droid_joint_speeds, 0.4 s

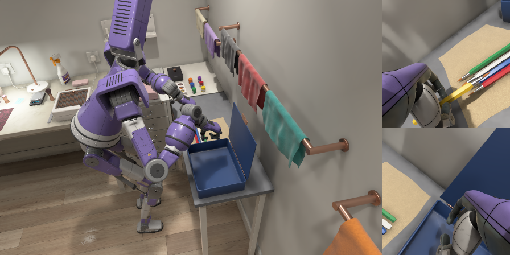R joints 43 42 -21 135 31 -95 38, 424 -188 838, -9 -1 -100, 99 9 -9, 11, tips 17 28 107, 17 65 108, 7 44 74, -10 41 65. L joints 43 43 -53 138 6 -92 64, 362 116 762, -6 0 -100, -100 -1 6, 2, tips 18 -34 106, 19 -57 107, 7 -45 63, -10 -43 55. Torso joints 380. Base. Camera 232 -1137 1757, 8 75 -65, 99 -16 -6

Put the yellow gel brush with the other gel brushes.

[0.01, 0.00, 0.00, 0.01, 0.00, -0.01, 0.00, 0.88, 0.000, 0.000, 0.000, 0.000, 0.000, 0.000, 0.000, 0.000, 0.000, 0.000, 0.000, 0.000, 0.18, -0.47, -0.20, -0.25, -0.25, -0.18, -0.03, 1.00, 0.000, 0.000, 0.000, 0.000, 0.000, 0.000, 0.000, 0.000, 0.000, 0.000, 0.000, 0.000, -0.002, 0.000, 0.000, 0.000]
